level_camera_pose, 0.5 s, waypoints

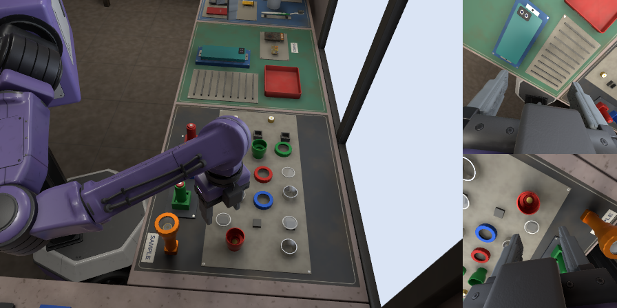R 6 615 382, -1 100 1, -84 0 -54, 58. L 5 491 1019, 0 100 0, 35 0 -94, 94. Base. Camera 722, 3 75 66, 100 -4 0
R501654346499600501416500446058 L501623505500600500535500406094 B500500500

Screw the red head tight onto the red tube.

R510662339500600500416500446058
